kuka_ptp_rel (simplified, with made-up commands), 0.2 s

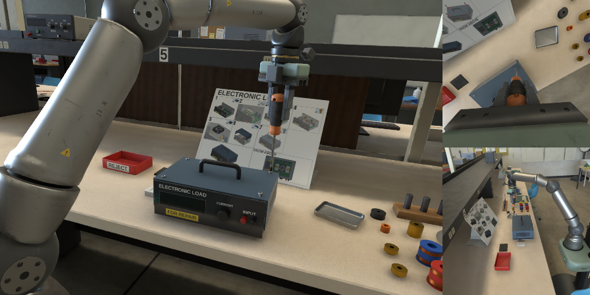R joints 22 27 -15 61 7 92 -6, 526 -286 259, 0 0 -100, -49 -87 0, 31. Torso joints 442. Base. Camera -194 -362 388, 91 28 -30, 31 -95 6

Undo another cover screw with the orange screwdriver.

PTP_REL {A1 2.47, A2 -0.35, A3 4.50, A4 0.17, A5 -2.17, A6 -0.29, A7 -23.94}
GRIP(21.7)
